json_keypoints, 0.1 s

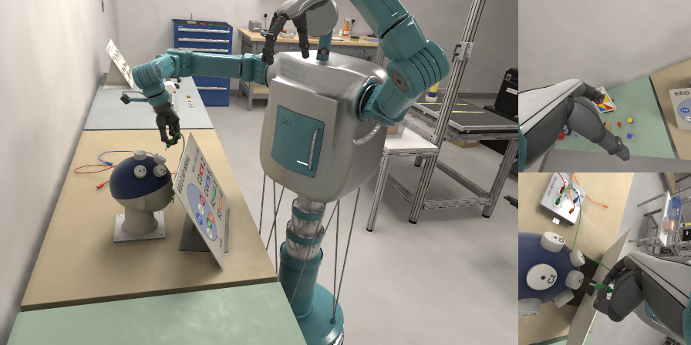R 452 -222 295, 18 52 -83, -83 -37 -41, 2, tips 18 34 106, 19 56 108, 6 45 63. L 428 194 646, 0 0 -100, -100 0 0, 96, tips 15 12 123, 21 -106 124, 4 -106 125. Base. Camera 1063 769 793, -64 -63 -45, -73 68 8
{"right": {"points": [430.8, -284.5, 394.9, 461.4, -217.8, 299.4, 443.3, -226.0, 290.4], "thumb": [18.1, 34.0, 106.4], "index": [18.5, 56.1, 107.9], "middle": [6.5, 45.4, 62.6]}, "left": {"points": [428.6, 194.2, 766.3, 370.4, 193.8, 646.4, 486.4, 193.9, 646.3], "thumb": [15.2, 12.0, 123.1], "index": [21.2, -105.7, 124.2], "middle": [4.1, -106.2, 125.3]}, "base": [0.0, 0.0, 0.000]}

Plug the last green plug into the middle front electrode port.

{"right": {"points": [429.1, -281.1, 390.8, 458.9, -214.4, 295.1, 442.2, -221.9, 286.7], "thumb": [18.9, 37.4, 105.0], "index": [19.6, 51.0, 104.8], "middle": [6.5, 45.6, 62.6]}, "left": {"points": [428.6, 194.3, 766.3, 370.5, 193.9, 646.3, 486.5, 193.9, 646.2]}, "base": [-0.2, -0.1, 0.000]}
